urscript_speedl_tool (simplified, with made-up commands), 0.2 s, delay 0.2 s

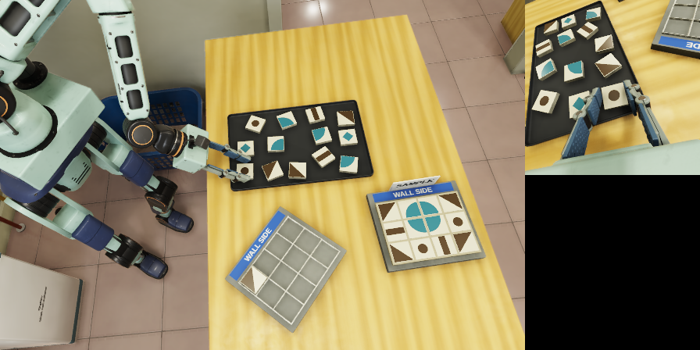R -129 844 434, 71 70 0, -1 0 -100, 44. Base. Camera 880, -8 90 44, 100 9 0

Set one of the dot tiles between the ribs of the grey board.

speedl(in_tool([0.029, -0.001, -0.028, 0.00, 0.00, 0.00]), a=5)
rq_move(188)
set_base([0.000, 0.000, 0.00])
